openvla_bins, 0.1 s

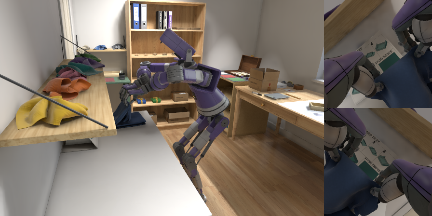R -281 -65 1686, -43 89 13, -74 -26 -62, 0, tips 24 44 122, 24 61 127, 5 55 125, -12 49 121. L -235 -27 1575, -43 89 14, 87 37 33, 3, tips 15 -40 123, 20 -59 125, 4 -56 127, -13 -52 123. Base. Camera 1460, 2 -94 -33

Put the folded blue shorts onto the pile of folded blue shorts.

128 128 128 128 128 128 0 128 128 128 128 128 128 128 128 128 128 128 128 128 128 128 128 128 128 0 128 128 128 128 128 128 128 128 128 128 128 128 128 128 128
